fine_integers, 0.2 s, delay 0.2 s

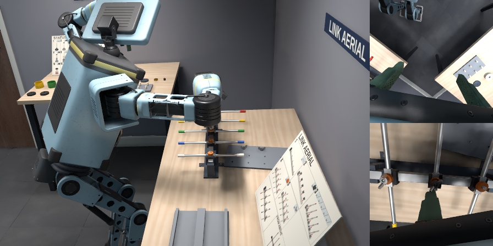R 448 -207 874, -1 0 -100, -21 -98 0, 0. L 290 356 1136, 0 0 -100, 0 100 0, 110. Base. Camera -213 -1485 1628, 36 81 -46, 90 -43 -7
44848,-20659,87425,-31232,3293,81,0,28950,35558,113615,0,-31415,-11,11000,0,0,0

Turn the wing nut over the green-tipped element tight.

48551,-21706,87793,-31209,3295,94,0,28951,35584,113617,1,-31417,-8,11000,9,11,0
